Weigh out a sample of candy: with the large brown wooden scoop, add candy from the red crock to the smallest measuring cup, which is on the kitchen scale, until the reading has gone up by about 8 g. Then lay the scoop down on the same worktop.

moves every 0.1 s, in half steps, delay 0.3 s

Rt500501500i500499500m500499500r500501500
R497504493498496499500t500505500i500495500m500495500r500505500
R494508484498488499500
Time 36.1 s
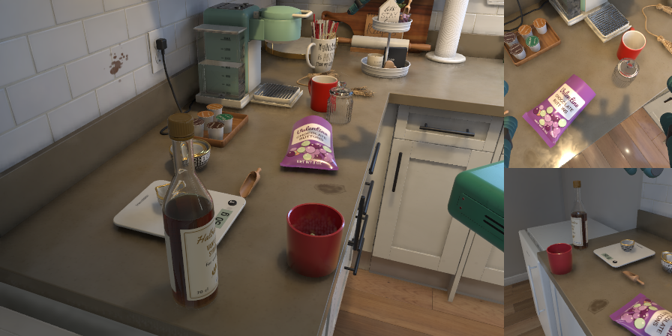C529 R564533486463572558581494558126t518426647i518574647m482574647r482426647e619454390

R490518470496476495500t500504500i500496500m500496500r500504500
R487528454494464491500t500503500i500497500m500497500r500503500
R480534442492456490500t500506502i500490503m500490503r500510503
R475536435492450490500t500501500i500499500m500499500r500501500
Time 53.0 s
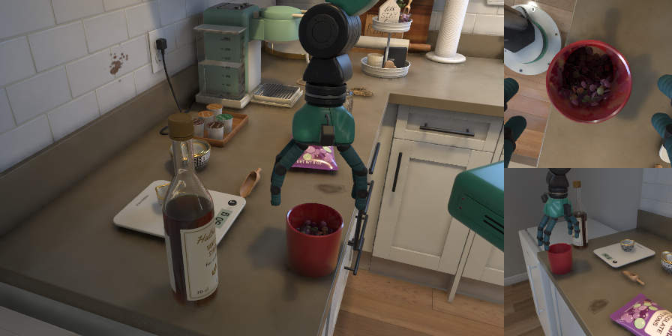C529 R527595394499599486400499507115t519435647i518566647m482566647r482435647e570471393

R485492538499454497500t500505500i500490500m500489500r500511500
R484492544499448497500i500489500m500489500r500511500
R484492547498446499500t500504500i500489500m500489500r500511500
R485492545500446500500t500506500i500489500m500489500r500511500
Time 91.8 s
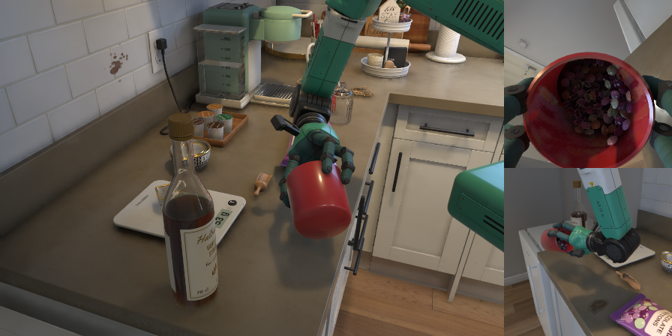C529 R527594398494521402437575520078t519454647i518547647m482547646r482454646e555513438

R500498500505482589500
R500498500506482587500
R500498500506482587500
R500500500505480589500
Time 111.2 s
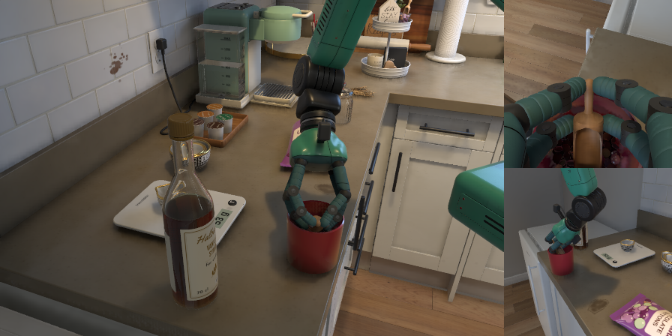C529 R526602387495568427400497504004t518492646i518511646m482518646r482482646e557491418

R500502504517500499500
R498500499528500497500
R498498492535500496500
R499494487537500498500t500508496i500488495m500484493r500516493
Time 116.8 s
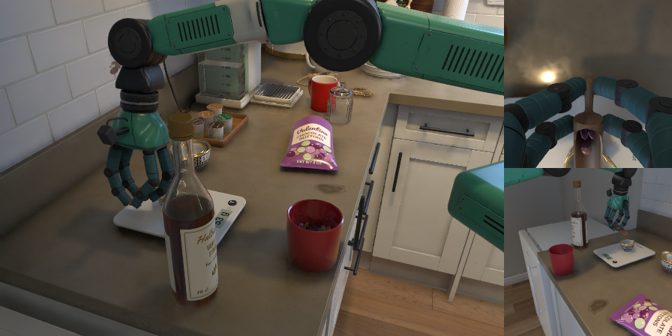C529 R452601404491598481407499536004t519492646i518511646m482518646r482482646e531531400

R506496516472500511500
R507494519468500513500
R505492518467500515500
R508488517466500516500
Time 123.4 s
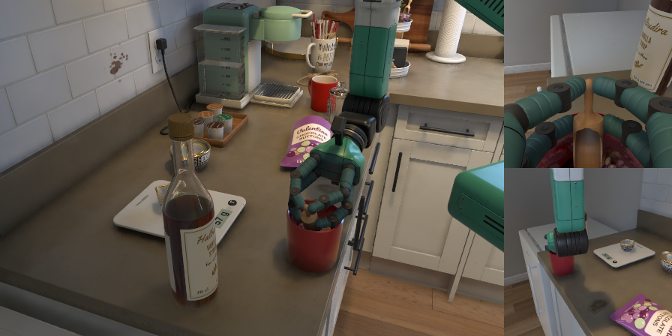C529 R523599388451535421414496551004t519492646i518511646m482518645r482482646e559501433

R501512498530500479500
R501510498525500483500
R500510500519502486500
R502510501511502490500
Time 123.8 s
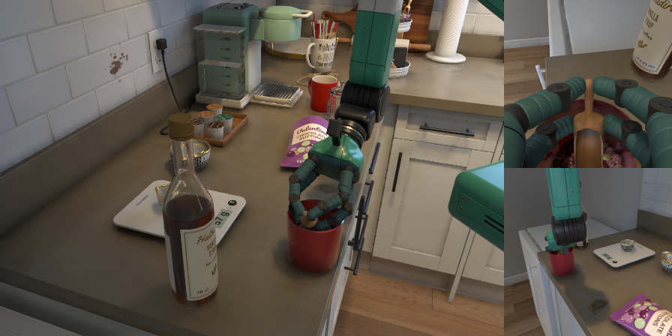C529 R523601389455553428414496550004t519492646i518511646m482518646r482483645e560495429

R503510502
R502508504502500497500
R502504504t500510495i500486493m500486495r500514495
R504506505
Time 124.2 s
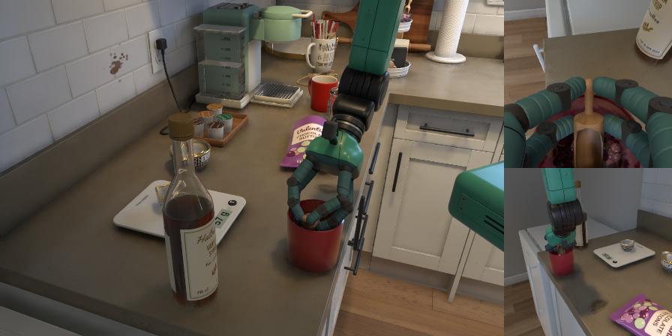C529 R523602389459564435414496550004t519492646i518511646m482518646r482483645e562488421

R504510505
R504506505501502498500
R503504507502500497500
R501506506
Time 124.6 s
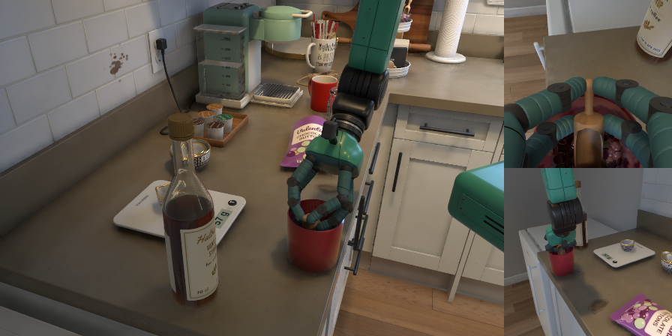C529 R523602389460565435413496550003t519492646i518511646m482518646r482483646e562488421

R502510504501500498500
R504506505
R503504507
R503506507501502498500
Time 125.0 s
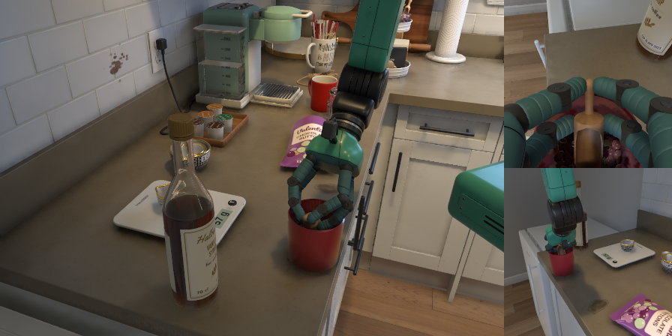C529 R524602389461566436413496550003t519492646i518511646m482518646r482483646e562487421

R501510506
R502508504502500497500
R502506504
hold
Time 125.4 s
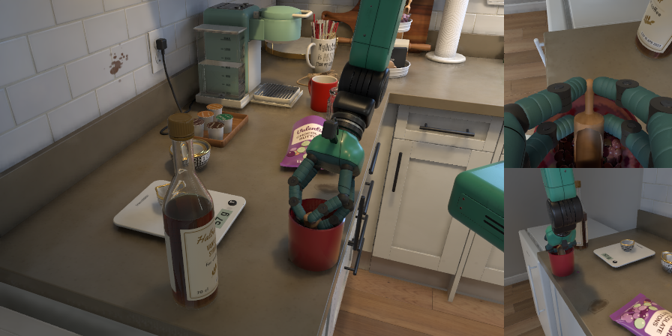C529 R524602390461567437414496550003t519492646i518511646m482518646r482483646e563487420

hold
R502506504500500500500
hold
hold
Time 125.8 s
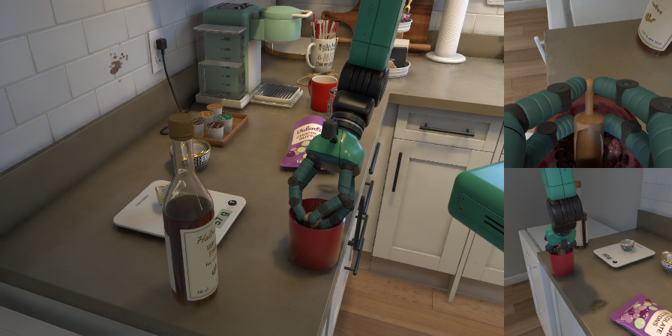C529 R524602390462568437413497550003t519492646i518511646m482518646r482483646e563486420

hold
hold
R501506506508502495500
R501504506515502491500
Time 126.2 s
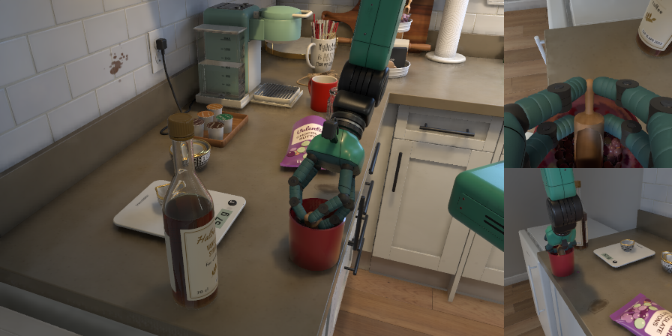C529 R524602390462568437413497550003t519492646i518511646m482518646r482483646e563486420

R500502500521502485500
R498498496525500483500
R495492490529500481500
R491488487531500482500
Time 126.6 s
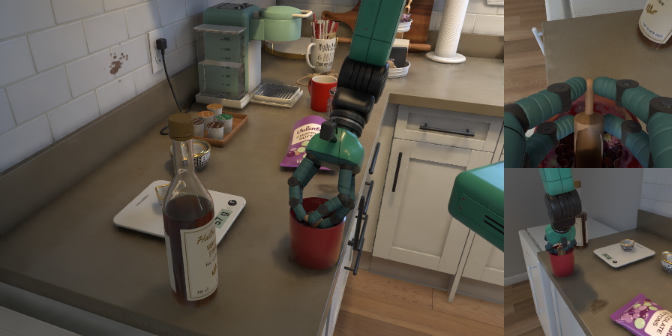C529 R524603390464574443413497550003t519492646i518512646m482518646r482483646e564484417

R491486487531500482500
R493486488528500482500
R491484487522500488500
R490484489515502491500
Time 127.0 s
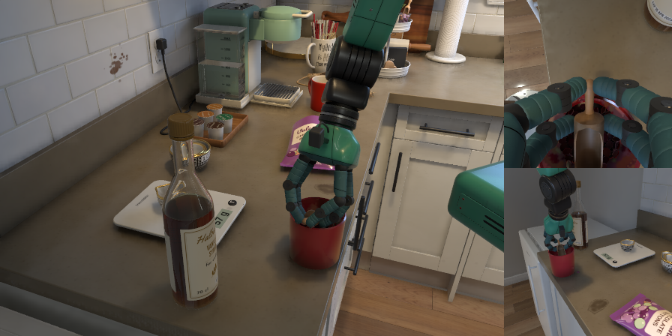C529 R524602389475588460413498549003t519492646i518512646m482519646r482482646e565477405

R491488487516502489500
R489492484520500487500
R490496479524498485500
R491500480528498482500
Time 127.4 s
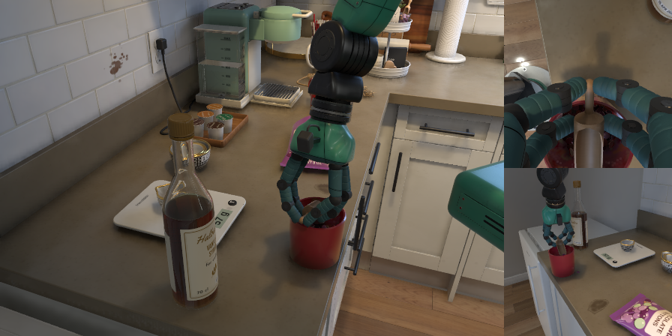C529 R522599387484595474413499550003t519492646i518512646m482519646r482482646e568473395

R495502485531496482500
R498502489532492483500
R501500491531492484500
R501500491531492484500
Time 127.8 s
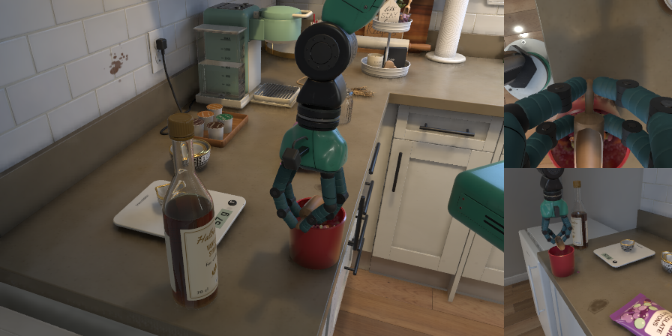C529 R521598383495600492412500548003t519492646i518512646m482519646r482482646e566473386

R501502491531490484500
R499502490529490485500
R501500491525492487500
R502500494518494490500
